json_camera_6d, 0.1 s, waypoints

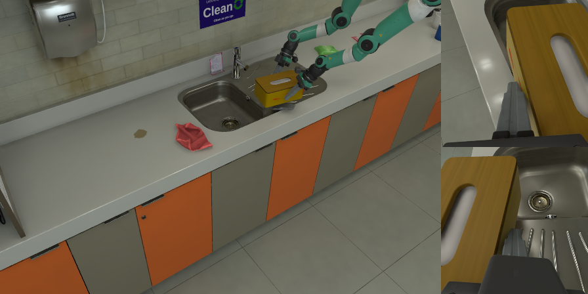R 270 -341 2058, -43 88 21, -50 -42 76, 0. L 329 -245 1961, -60 58 54, -24 -78 57, 0. Base. Camera 2132, 0 -74 -67
{"right": {"position": [0.270, -0.341, 2.058], "rotation": [-0.752, -0.222, -0.620, -0.499, -0.423, 0.756], "gripper": 0.000}, "left": {"position": [0.329, -0.245, 1.961], "rotation": [-0.761, -0.217, -0.611, -0.238, -0.783, 0.574], "gripper": 0.000}, "base": [0.000, 0.000, 0.000]}

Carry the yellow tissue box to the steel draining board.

{"right": {"position": [0.272, -0.337, 2.055], "rotation": [-0.755, -0.221, -0.618, -0.506, -0.403, 0.762], "gripper": 0.000}, "left": {"position": [0.324, -0.252, 1.961], "rotation": [-0.757, -0.222, -0.615, -0.222, -0.798, 0.560], "gripper": 0.000}, "base": [0.004, -0.009, -0.050]}
